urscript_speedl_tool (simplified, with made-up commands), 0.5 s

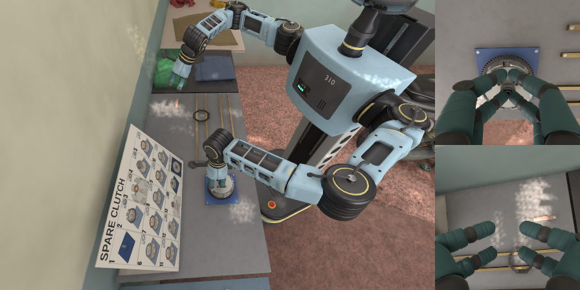R -165 556 690, -46 88 -9, 5 13 99, 25, tips 19 -21 109, 19 21 109, -19 21 109, -19 -21 109. L 19 669 322, 0 100 0, -3 0 100, 0, tips 18 8 131, 19 -8 130, -19 -6 131, -19 10 131. Base. Camera 1450, 3 81 58, 100 -4 0

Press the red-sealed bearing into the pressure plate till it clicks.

right: speedl(in_tool([-0.001, 0.001, -0.002, 0.00, 0.00, 0.00]), a=5)
right: rq_move(197)
right: set_thumb([0.000, 0.000, 0.000])
right: set_index([0.000, 0.000, 0.000])
right: set_middle([0.000, 0.000, 0.000])
right: set_ring([0.000, 0.000, 0.000])
left: speedl(in_tool([-0.026, -0.001, -0.043, 0.01, 0.50, 0.00]), a=5)
left: rq_move(255)
left: set_thumb([0.000, 0.000, 0.000])
left: set_index([0.000, 0.000, 0.000])
left: set_middle([0.000, -0.007, -0.001])
left: set_ring([0.000, 0.002, 0.001])
set_base([0.000, 0.000, 0.000])
